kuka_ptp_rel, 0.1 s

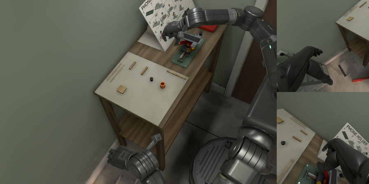R joints 85 45 -64 102 55 -83 49, 581 -200 977, 6 1 -100, 100 3 6, 28, tips 15 17 124, 15 76 125, 6 44 74, -10 40 66, -21 39 60. L joints 16 66 25 122 70 -98 19, 396 429 987, 0 0 -100, -100 0 0, 96, tips 15 12 123, 21 -106 124, 4 -106 125, -13 -107 122, -28 -104 102. Torso joints 227. Base. Camera 114 592 1926, 38 -40 -84, -82 -57 -10

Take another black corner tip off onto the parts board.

R: PTP_REL {A1 -0.51, A2 2.52, A3 0.40, A4 0.00, A5 1.19, A6 1.44, A7 -1.93}
R: GRIP(28.1)
